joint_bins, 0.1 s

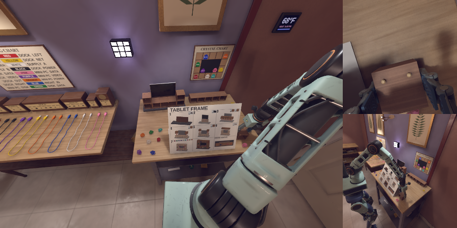R joints 48 42 8 103 1 29 -47, 439 -325 48, 14 1 -99, 7 -100 0, 65. Torso joints 421. Base. Camera -1 137 705, 67 2 -74, 3 -100 0

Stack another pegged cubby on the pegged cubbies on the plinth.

127 126 128 124 128 134 129 102 128 128 128 128
